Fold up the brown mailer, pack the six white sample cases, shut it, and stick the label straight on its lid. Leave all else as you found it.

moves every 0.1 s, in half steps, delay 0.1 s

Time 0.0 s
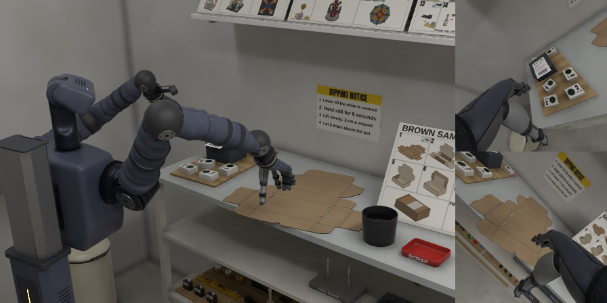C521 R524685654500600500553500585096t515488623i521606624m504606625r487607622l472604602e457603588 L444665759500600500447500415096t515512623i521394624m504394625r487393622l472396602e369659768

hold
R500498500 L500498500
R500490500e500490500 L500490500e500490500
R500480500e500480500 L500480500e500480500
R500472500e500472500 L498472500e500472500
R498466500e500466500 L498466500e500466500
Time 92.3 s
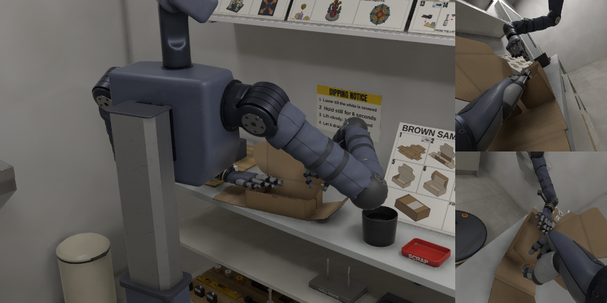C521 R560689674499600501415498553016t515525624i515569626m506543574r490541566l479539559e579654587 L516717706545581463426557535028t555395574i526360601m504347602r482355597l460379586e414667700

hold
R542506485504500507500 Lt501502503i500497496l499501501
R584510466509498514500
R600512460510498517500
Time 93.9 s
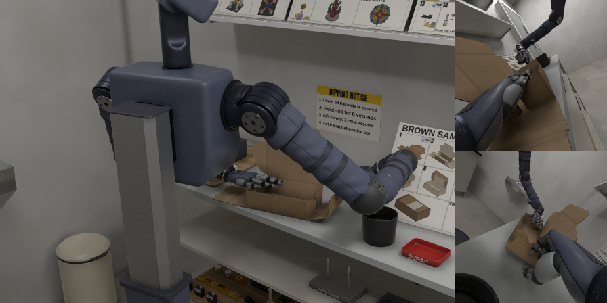C521 R580697667469593519420463548015t515525624i515568625m506543574r490541566l479539559e577656584 L516717706545581463426557535029t556397575i527359600m504347602r482355597l460378586e414666700

R457486533510500519500i500501500 Ll500504504
R457494533511500521500
R460502532511500521500 Ll499502502
R460508530512500519500i500502500 Ll498501501
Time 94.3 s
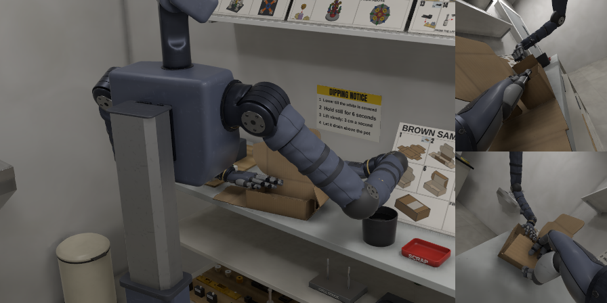C521 R569693673456586527427448545015t515525624i515567625m506543574r490541566l479539559e573660586 L516717706545581463426557535028t556396575i527359600m504347602r482355597l461379588e414666700

R462514530514500520500 Lt502502501
R467518525512500519500i500502500 Ll498501500
R474518523510500517500 Lt502502501l499501501
R481522518507500512500 Lt501501502l499501501
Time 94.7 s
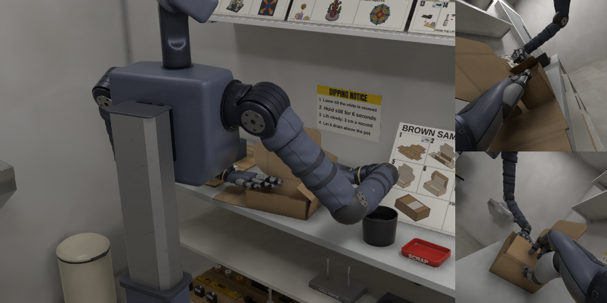C521 R561695679444575534436434539016t515525624i515570625m506544574r490541566l479539559e567665590 L516717707545581463426557535028t554396574i527359600m504347602r482355597l460378586e414666700

R487526513 Lt504502502l499502502
R491526510494500492500i500497500 Lt503502502
R493522511486500480500t500503500
R494516509482500471500t500507499i501491499m500500498r500500499l500501499 Lt502502502l500503503
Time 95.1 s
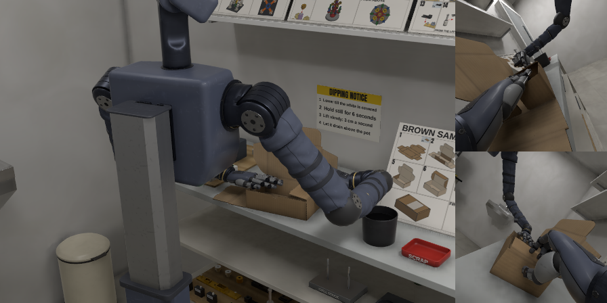C521 R557699681444575534435434539017t515525624i515573626m506544574r490541566l479539559e564668592 L516717707545581463426557535029t556396574i527359600m504347602r482355597l460378585e414666700

R494514509479500468500r500500498l500501498 Lt502502501
R491514510477500466500t501507499m500500497r500500497 Ll500503503
R491512510477500466500t501505499l501500498
R491512510477500466500m500500498r500500498 Lt502502502l499502503
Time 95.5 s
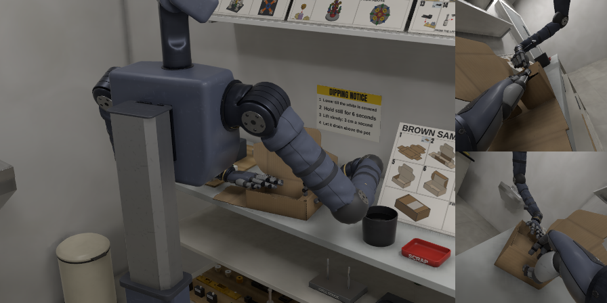C521 R557702681465591521422459547011t515529624i516567625m506543571r490541564l478540557e568665590 L516717707545581463426557535028t555396574i527359600m504347602r482355597l461379586e414666700

R491512510481500469500m500500498l501500498
R494508507488500481500m500500497r500501498l500501498
Ri500499499m500500497r500500497 Ll499501502
Rt501503500i500501500r500501497l500501498
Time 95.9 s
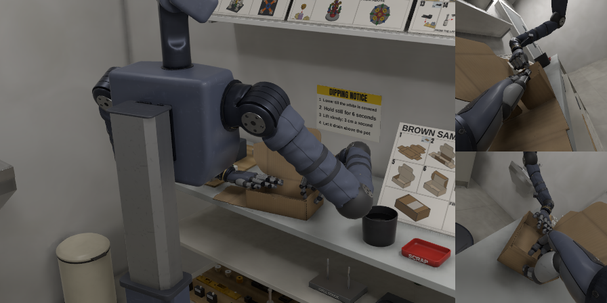C521 R556703681482598511416479550011t515528624i516566625m507544568r490541561l479540555e571662591 L516717707545581463426557535029t555396575i527359600m504347602r482355597l460378586e414666700

Rt501502500i500502500r500501499l500500499
Rt501501500 Ll499502502
Rm500500501r500500501l501499501 Lt501501501l499503503
Rm500500502r500499502
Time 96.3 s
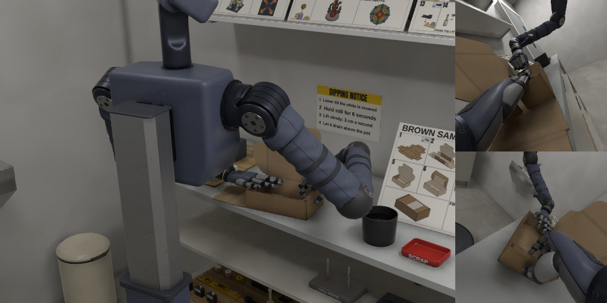C521 R556703681482598511416479550014t515527624i516568625m507543567r490542560l478540554e571662591 L516717707545581463426557536029t555396575i527359600m504347602r482355597l460376584e414666700

Rt501506499i500498500m500500501r500499501
Rt501510498i500494499m500501499r500500499l500501499 Lt502501500
Rt501511497i500492498m500500497r500500497l500501498
R501506504498500500500t502518494i502485496m500501498r500501498
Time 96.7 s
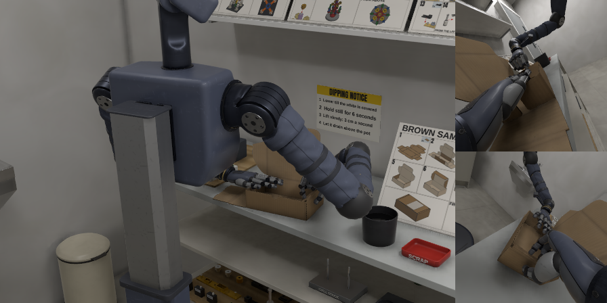C521 R556703681482598511416479550012t515528624i515567625m507544567r490541560l479540554e571662591 L516717707545581464426557536028t555396574i527359600m504347602r482355597l460378586e414666700

R501504506497500497500t502519494i502485496 Lt503502501i500497496l498501500
R501504506497500495500t503520493i502486496m500500501r500500501l500500501 Lt504502501l498501500
R499502506497500495500t503521493 Ll498500499
R499502506497500497500t503521493i502488497 Lt504502501l498500499
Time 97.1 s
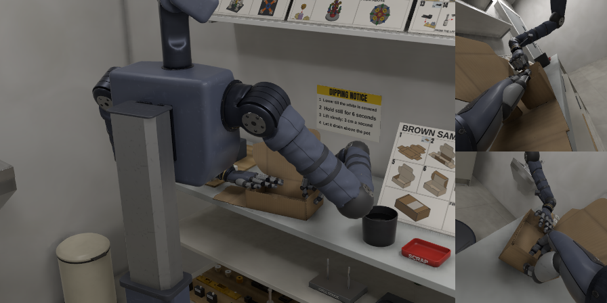C521 R557704681485598510416482551005t516532623i516560623m507544566r490541559l479541553e571662591 L516717706545581464426557536029t556396574i526359600m504347602r482355597l460378586e414666700

R501502506497500497500t502522492i502487496 Lt502502501
R501502506497500495500t503523492i503485495 Ll498500499
R501502506497500495500t503525490i503482493 Lt501502501l498500498
R501502506497500495500t503526490i503481493r499501499 Lt503502502l498499497
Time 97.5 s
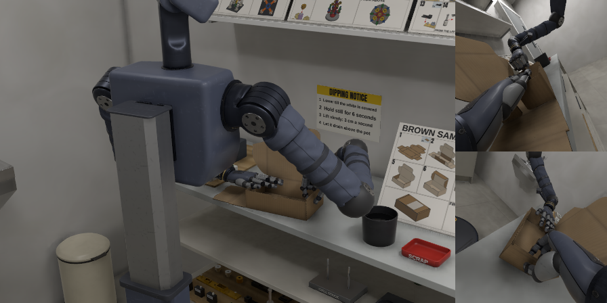C521 R557703681488599508415486551003t516534623i517560624m507544567r490541560l478541554e572662592 L516717707545581463426557536029t555396574i526359600m504347602r482355597l460377586e414666700

R501504504497500495500t503527489i503480492m500500499 Lt498500502l498499496
R501508504t503528488i503479491l500500499 Lt501501502l498499496
R499516506500500502500i503477490 Lt499500502l498499496
R498524508501500504500t504529487r500500499 Lt499501502l498499496
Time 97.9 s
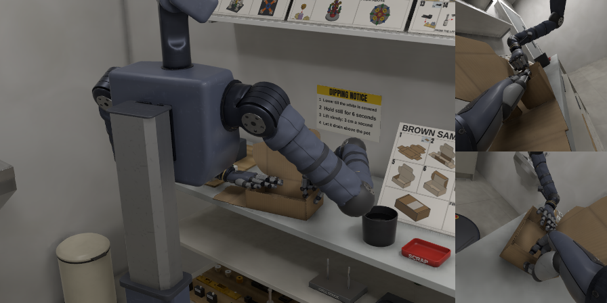C521 R557704681491599507415489551002t516535623i516560624m507544566r490542559l478541553e572661592 L516717706545581463426557535028t554396574i526359600m504347602r482355597l460375583e414666700

R498532508501500504500t504530486i504476489 Lt497500502l498499496
R496538507t502529486i503474487 Lt497500502l499499496
R494544507t502529486i503473486m500501499 Ll499499495
R493544504 Lt499501502l499499495
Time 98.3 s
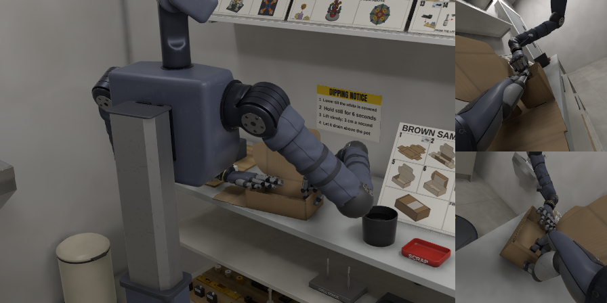C521 R558705681489599509415486551000t517536623i518557623m507544565r490542558l478541553e571662592 L516717706545581463426557535027t552395574i526359600m504347602r482355597l458373580e414666700

R495548505t503531485i504476488r500501499l501501499 Ll500499497
R495550505t503533484i504477488m500499501 Ll500500499
R495550505t503535483i504479488 Ll501502502
R495552505i504479488r500500499 Ll501503503
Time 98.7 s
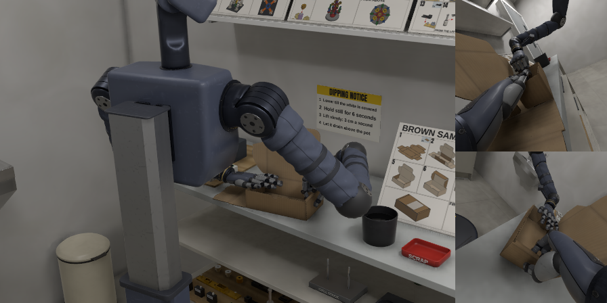C521 R557706682490599509415487551000t516533623i518551621m507547562r490543558l479541552e571662592 L515717706544581461425557534027t551394573i526359600m504347602r482355597l458372575e415666700

R495554505t504538481i504478487m500498502 Lt500503504l500502504
Ll500502504
Rt504540479i504478487l500500499 Ll500502505
Rt505541478i505477486m500499502 Lt501502503l500503504
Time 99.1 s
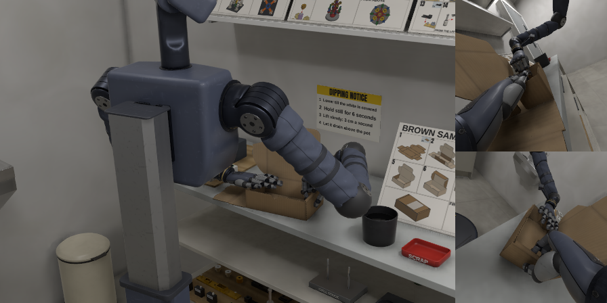C521 R557707682491599509415487551001t516532624i518550620m507546561r490543557l479541552e571662593 L515717706544581461425557534027t549395574i526359600m504347602r482355597l459374578e415666700

Rt505542477r500501499 Lt502502503l500503504
Lt501501503l500503504
R497554503t503536483i503483491m500499502 Ll500502504
Rt502531487i502487494r500500499 Lt501502502l500502504
R497556503t502527490i502491496
